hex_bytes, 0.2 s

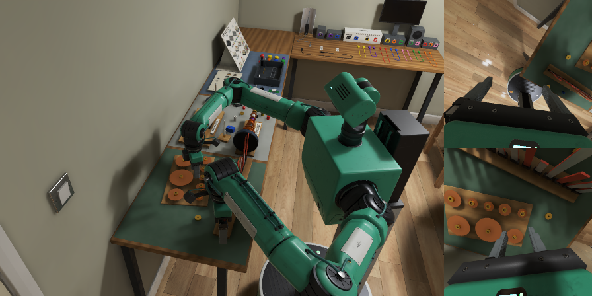R -105 952 1049, 1 100 0, 31 0 -95, 46. L 4 812 660, 0 100 0, -10 0 100, 110. Base. Camera 1116, 0 62 78, 100 -1 0

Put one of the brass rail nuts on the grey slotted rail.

753AAE7898057FF5439568027FB802800800800000800800800
